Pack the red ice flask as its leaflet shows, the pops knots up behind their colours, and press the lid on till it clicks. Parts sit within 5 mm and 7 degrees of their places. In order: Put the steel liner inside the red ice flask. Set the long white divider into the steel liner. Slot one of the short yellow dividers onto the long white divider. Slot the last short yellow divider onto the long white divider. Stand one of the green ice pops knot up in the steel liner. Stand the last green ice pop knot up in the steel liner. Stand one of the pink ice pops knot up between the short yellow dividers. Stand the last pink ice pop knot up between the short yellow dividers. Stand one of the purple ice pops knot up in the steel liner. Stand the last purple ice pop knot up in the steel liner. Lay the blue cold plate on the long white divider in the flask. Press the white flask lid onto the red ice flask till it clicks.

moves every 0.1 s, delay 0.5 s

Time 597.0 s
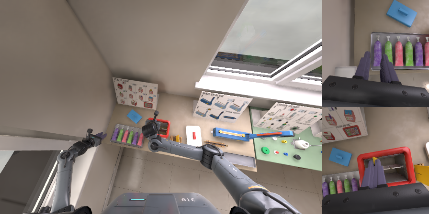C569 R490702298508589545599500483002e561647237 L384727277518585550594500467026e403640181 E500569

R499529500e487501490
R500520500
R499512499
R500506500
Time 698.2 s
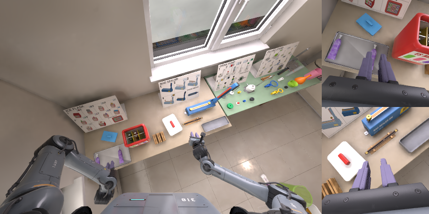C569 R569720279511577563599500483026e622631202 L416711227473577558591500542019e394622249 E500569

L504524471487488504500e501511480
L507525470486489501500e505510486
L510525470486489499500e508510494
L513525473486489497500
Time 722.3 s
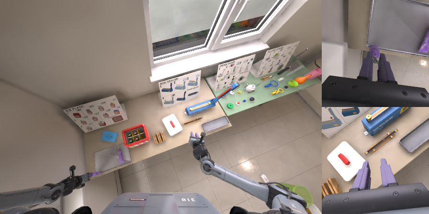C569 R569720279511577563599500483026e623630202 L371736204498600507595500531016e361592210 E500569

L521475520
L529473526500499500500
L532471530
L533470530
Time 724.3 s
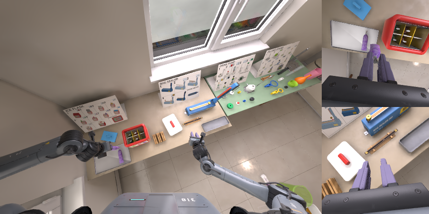C569 R569720279511577563599500483026e622631202 L427681256498600507595500533015e364587233 E500569

L537500533e541478546
L531500528e539476537
L520503518e527483523
L509506508e512495509
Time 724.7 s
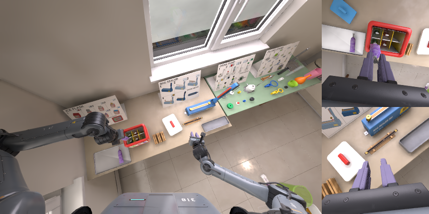C569 R569720279511577563599500483026e623631202 L445678272498600507594500533015e380588260 E500569

L503505502e505499503
L501502501e503500501
Le501501500
L500501500499499500500
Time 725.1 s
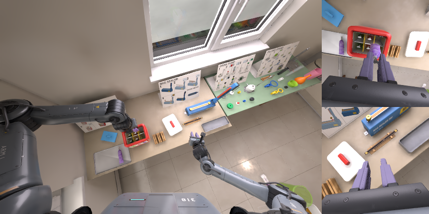C569 R569720279511577563599500483026e622631202 L459678286497600507595500533015e396580276 E500569

hold
L500500500500500500500
L500501500
L500509499
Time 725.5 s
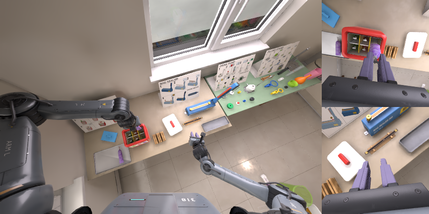C569 R569720279511577563599500483026e623631202 L461680287498600507594500533015e397579277 E500569

L500519498
L500524498
L500526499500500499500
L501530499
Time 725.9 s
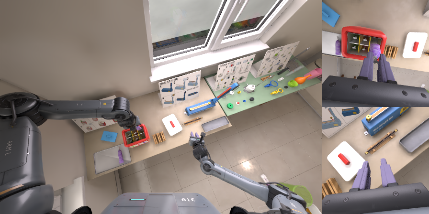C569 R569720279511577563599500483026e623630202 L461681287498600506594500533015e397580277 E500569

L501535499
L501540499
L500544500500500500500
L500545500e513523498
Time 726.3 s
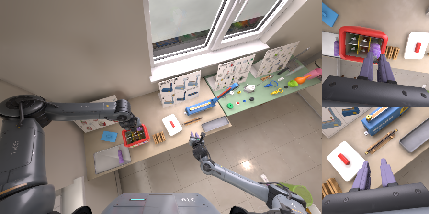C569 R569720279511577563599500483026e623630202 L461689286498600506594500533015e398586276 E500569

L500543500
L500535499
L500527499
L500519500
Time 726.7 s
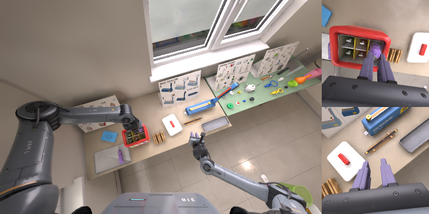C569 R569720279511577563599500483026e622631202 L461706286498600505594500533015e402596275 E500569

L500515500
L500512500
L500510500
L500507500
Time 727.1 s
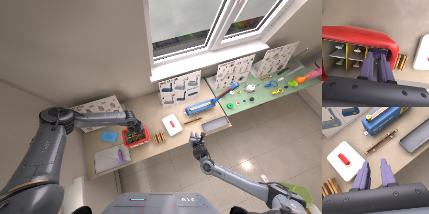C569 R569720279511577563599500483026e622630202 L461723286498600505594500533015e407605274 E500569

hold
L500501500
hold
hold
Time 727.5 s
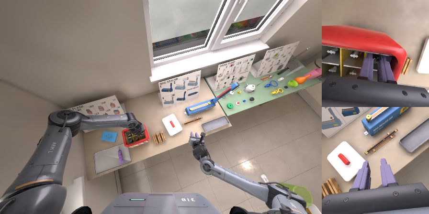C569 R569720279511577563599500483026e623630202 L461730286498600505594500533015e409608273 E500569

L500500500500500500510
L500500500500500500503
hold
hold
hold
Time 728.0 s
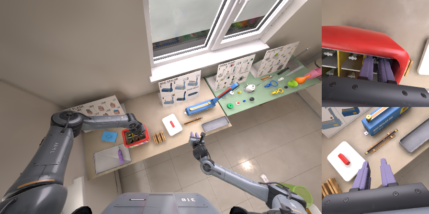C569 R569720279511577563599500483026e623630202 L461731286498600505594500533015e409609273 E500569

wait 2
L500494500
L500487500
L499482501
L500478500
L500472500e492483505
